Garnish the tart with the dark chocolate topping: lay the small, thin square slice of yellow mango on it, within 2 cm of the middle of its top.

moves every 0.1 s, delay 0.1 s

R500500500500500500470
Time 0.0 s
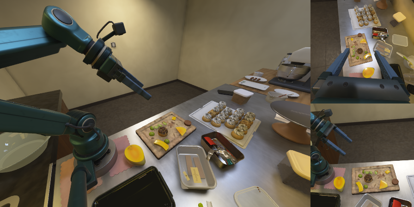C533 R492539329564572525536501407080

R502503504500501500500
R506509510500502501500
R513518519500505503500
R520528529500508504500
R526536536499512506500
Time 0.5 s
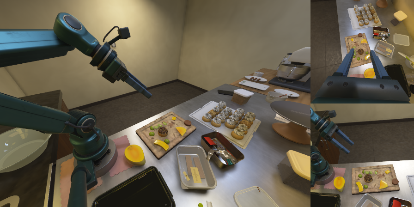C533 R494542333564574523533502406050

R529541541499514508500
R530545542499516509500
R530547542500518510500
R530548541500519510500
R530549541500520510500
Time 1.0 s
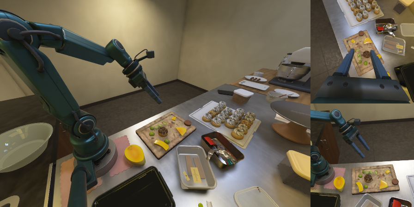C533 R505559349558581509512502401050

R531550539500519510500
R531552537500518509500
R531552533500516508500
R530552528500514507500
R527547521500510505500
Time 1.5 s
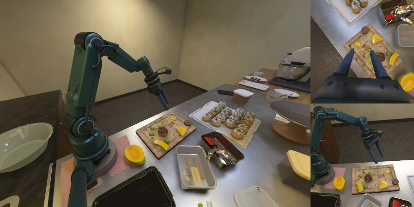C533 R518579364547588494486500401050

R522540513
R515528507501503501500
R509516503
hold
R502502501
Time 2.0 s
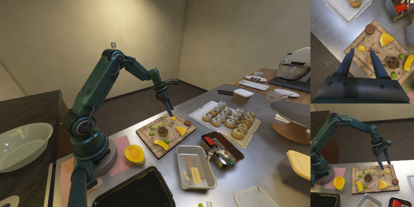C533 R525592368543590491479500402050

R501501501
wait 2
R501502500
R503507499
R506514498
R508520497
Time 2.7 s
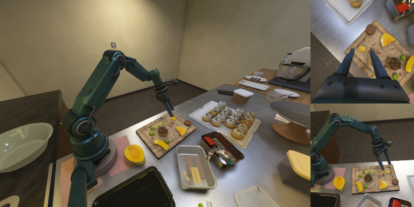C533 R525593368543590491479500402050

R509523497
R508520497
R507515498
hold
hold
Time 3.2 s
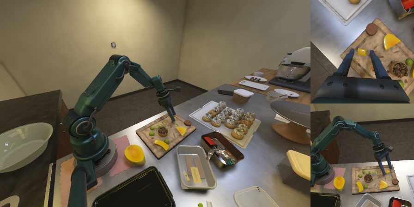C533 R528601367543590491479500402050

hold
hold
R500500500500500500476
hold
hold
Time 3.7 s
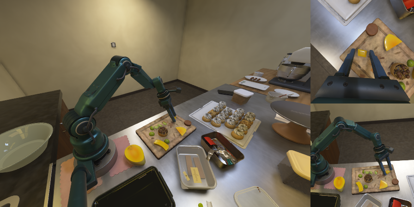C533 R529602367543590491479500402030

hold
R500499500
R499492498
R497482495
R490472485500499501500
R483466474500497501500
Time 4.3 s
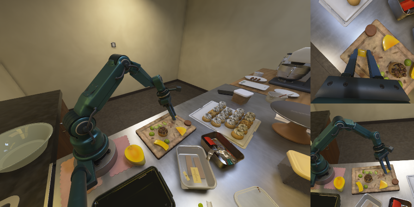C533 R528599366543590491479500402027

R475468463500495502500
R470474455500493502500
R467483451500493502500
R467491450500493502500
R471498456
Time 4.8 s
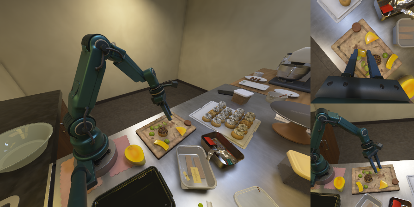C533 R518588351542591495487501401027

R477503465499497502500
R485504477
R491504488499499501500
hold
R498501498
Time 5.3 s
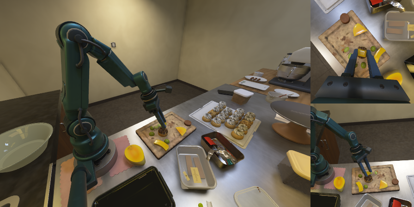C533 R511588340541591496491500400027

hold
hold
R500501499
hold
hold
R500500500
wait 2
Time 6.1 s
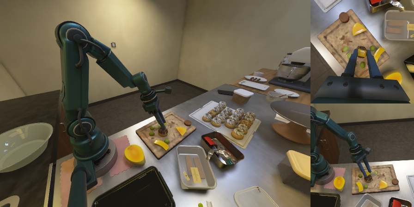C533 R511588339541591496491500400027

R501504500
R501509500
R501512500
R501512500
R500510500
R500508500
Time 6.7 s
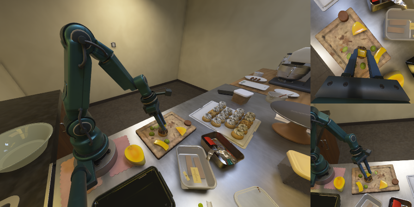C533 R511591339541591496491500400027

hold
hold
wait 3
R500500500500500500534
hold
hold
